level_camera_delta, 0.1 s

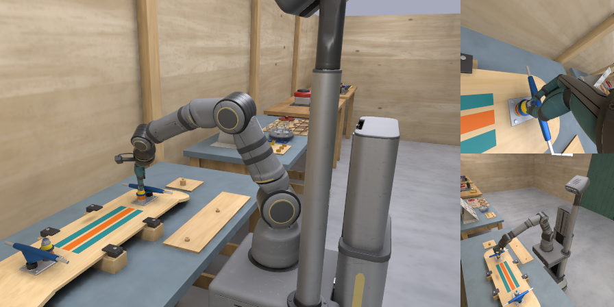R -292 448 1103, 0 100 -2, -29 2 96, 3, tips 13 28 104, 15 50 106, 5 38 53. Base. Camera 559, 0 29 96, 100 -1 0

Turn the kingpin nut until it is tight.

R499499499502570499497t503511497i501485494m500500500 B500500500
